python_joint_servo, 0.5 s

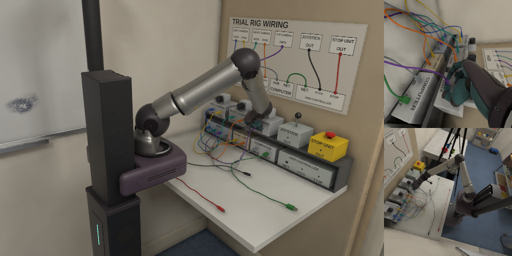R joints 39 56 43 91 -137 -22 21, 676 32 162, 66 1 -75, 3 100 4, 5, tips 18 33 106, 21 60 109, 7 46 62, -10 43 56, -22 42 51. Torso joints 723. Base. Camera -447 -806 683, 60 71 -36, 77 -64 4
arm.servo_j([0.684, 0.971, 0.758, 1.584, -2.390, -0.384, 0.371])
arm.gripper.move(0.005)
arm.move_thumb(0.018, 0.033, 0.106)
arm.move_index(0.021, 0.060, 0.109)
arm.move_middle(0.007, 0.046, 0.062)
arm.move_ring(-0.010, 0.043, 0.056)
arm.move_little(-0.022, 0.042, 0.051)
torso.move(0.723)
base.move(0.000, 0.000, 0.000)

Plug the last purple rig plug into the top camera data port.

arm.servo_j([0.668, 0.981, 0.746, 1.556, -2.389, -0.390, 0.377])
arm.gripper.move(0.000)
arm.move_thumb(0.020, 0.044, 0.101)
arm.move_index(0.021, 0.048, 0.102)
